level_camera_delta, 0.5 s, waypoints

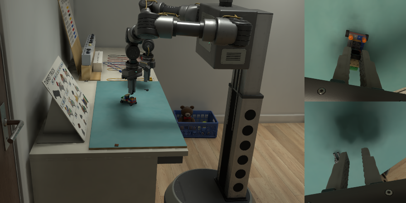R -7 600 1899, 0 100 0, 42 1 91, 21. L -81 578 1624, 1 100 0, -60 1 -80, 15. Base. Camera 668, 2 36 93, 100 -4 0

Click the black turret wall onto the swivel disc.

R500500500 L498505501500499500485 B500500500
